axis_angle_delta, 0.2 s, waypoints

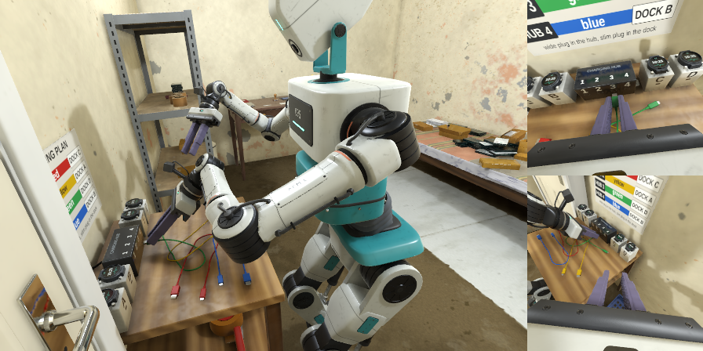R 466 -300 191, 49 52 -70, 73 -68 0, 29. L 572 -7 48, 72 6 -70, 8 -100 -1, 16. Base. Camera 347 692 511, -13 -90 -41, -98 17 -7

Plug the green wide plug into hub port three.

right position: 0.0 0.0 0.0; rotation: 0.59 -0.41 0.69 0.2
left position: 0.8 0.1 0.2; rotation: -0.04 0.22 -0.97 0.8; gripper: 0.0
base: 0.0 0.0 0.0
